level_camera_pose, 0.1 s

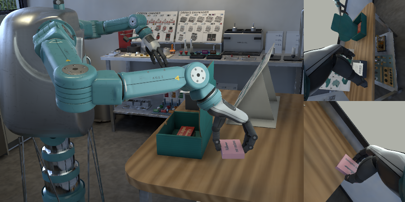R 194 409 845, 0 100 0, 100 0 -9, 51, tips 15 12 124, 21 78 125, 4 79 125. L 17 336 1589, 31 94 14, -41 0 91, 92, tips 15 7 125, 21 -100 126, 4 -100 126. Base. Camera 539, -1 31 95, 100 5 0
R548602461500600500600500491051t500500500i500500500m500500500 L504584647531594514459500591092t500500500i500500500m500500500 B500500500

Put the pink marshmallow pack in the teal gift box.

R553602468500600500600500495036t501514499i499491499m500495499 B500500478
